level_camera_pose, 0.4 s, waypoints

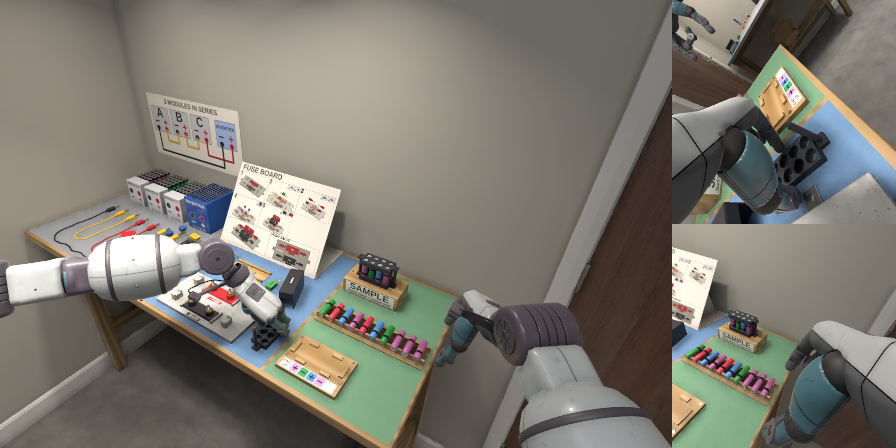R 244 559 523, -31 92 22, 39 -9 92, 56, tips 22 6 153, 22 110 154, 9 54 93. L -141 741 715, 18 94 28, -86 1 52, 37, tips 21 -19 153, 22 -97 155, 8 -54 93. Base. Camera 1622, 2 50 86, 100 -4 0
R561640381469592522539491592056t500500500i500500500m500500500 L465685429518594528414501552037t500500500i500500500m500500500 B500500500

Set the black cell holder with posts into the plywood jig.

Rt500499500 L465686429518594528414501552033t501497500i500504500m500500501
